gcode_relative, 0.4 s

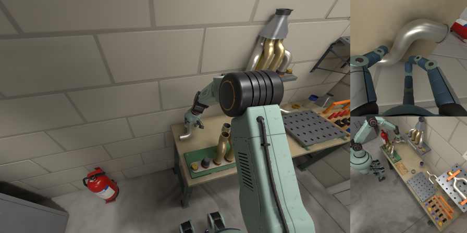R 582 -30 831, 25 16 -95, 23 95 22, 34, tips 0 -57 147, 8 4 147, -7 4 147. Base. Head -14 45. Camera 55 190 1461, 69 -18 -70, -25 -97 0

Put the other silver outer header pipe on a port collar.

G91 G1 X1.7 Y4.4 Z-30.5 A1.0 B-0.7 C-1.0 S32.9
